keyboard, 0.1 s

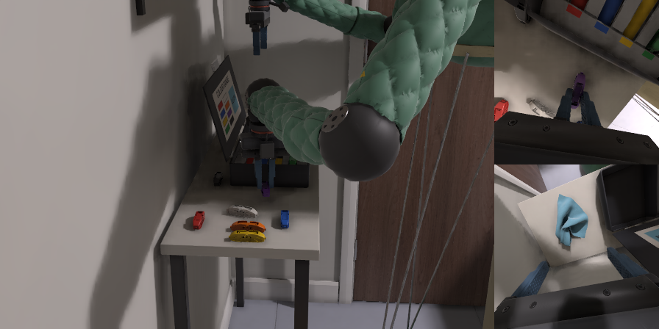R 37 338 1955, 0 100 0, -21 0 -98, 110. L 33 548 1322, 0 100 0, 99 0 11, 17. Base. Camera 593, -1 35 94, 100 2 0

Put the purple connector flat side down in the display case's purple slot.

L> d2 r20 w8 x17
